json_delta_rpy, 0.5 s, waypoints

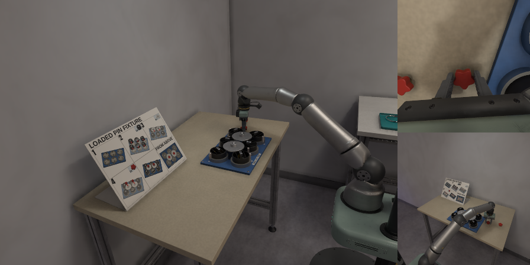R 669 -236 19, 1 0 -100, -28 96 0, 40. Base. Camera 162 1132 699, 47 -77 -43, -87 -48 -8

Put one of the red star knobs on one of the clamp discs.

{"arm": {"position": {"x": -1.3, "y": 5.0, "z": 46.3}, "rotation": {"roll": 0.0, "pitch": 0.0, "yaw": 1.0}, "grip": 0.28}}
